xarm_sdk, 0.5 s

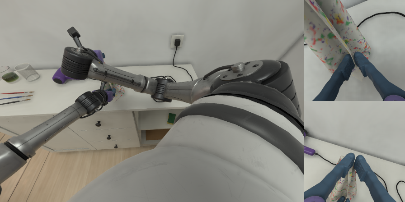R 587 -256 1074, 71 -60 -37, -64 -77 0, 1. L 550 -244 876, 48 -69 -55, -82 -57 0, 2. Camera 90 -57 1339, 41 -47 -78, -75 -66 0
right.set_servo_cartesian([586.6, -256.2, 1074.5, -179.8, -68.3, -40.2])
right.set_gripper_position(10)
left.set_servo_cartesian([550.2, -243.9, 876.1, 180.0, -56.9, -55.4])
left.set_gripper_position(13)

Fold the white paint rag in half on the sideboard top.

right.set_servo_cartesian([585.2, -272.5, 1073.4, -171.8, -64.5, -47.5])
right.set_gripper_position(2)
left.set_servo_cartesian([537.8, -233.9, 893.5, 177.7, -52.1, -52.7])
left.set_gripper_position(2)
